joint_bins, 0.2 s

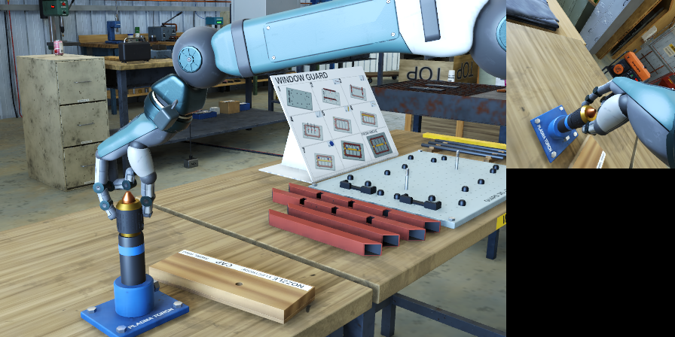R joints -18 30 72 41 0, 693 216 163, 0 0 -100, 95 31 0, 14, tips 3 25 125, 27 63 126, 6 45 70. Torso joints 486. Camera 79 703 420, 61 -75 -25, -78 -63 0

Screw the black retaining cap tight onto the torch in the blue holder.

128 128 128 128 128 6 130 128 127 126 129 128 128 128 128 128
